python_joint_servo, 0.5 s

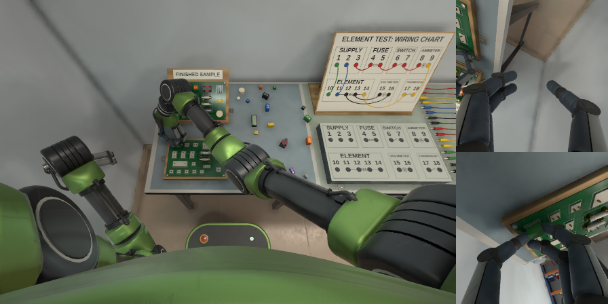R joints -39 38 57 31 -80 154, 476 213 -1, -41 -8 -91, -28 -94 21, 5, tips 0 -11 143, 12 23 148, -12 -1 140. L joints 34 -13 141 -25 -100 -105, 354 419 89, 42 -3 -91, -33 93 -18, 48, tips 0 33 145, 12 -32 147, -12 -32 147. Torso joints 557. Base. Head 0 65. Camera 93 1 741, 42 0 -91, 0 -100 0
right.servo_j([-0.689, 0.663, 0.989, 0.538, -1.396, 2.694])
right.gripper.move(0.005)
right.move_thumb(0.000, -0.011, 0.143)
right.move_index(0.012, 0.023, 0.148)
right.move_middle(-0.012, -0.001, 0.140)
left.servo_j([0.596, -0.228, 2.459, -0.436, -1.741, -1.834])
left.gripper.move(0.048)
left.move_thumb(0.000, 0.033, 0.145)
left.move_index(0.012, -0.032, 0.147)
left.move_middle(-0.012, -0.032, 0.147)
torso.move(0.557)
base.move(0.000, 0.000, 0.000)
head.move(-0.002, 1.135)

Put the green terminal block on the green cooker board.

right.servo_j([-0.686, 0.657, 1.030, 0.538, -1.424, 2.712])
right.gripper.move(0.033)
right.move_thumb(0.000, -0.025, 0.144)
right.move_index(0.012, 0.031, 0.147)
right.move_middle(-0.012, 0.025, 0.146)
left.servo_j([0.596, -0.230, 2.460, -0.436, -1.741, -1.834])
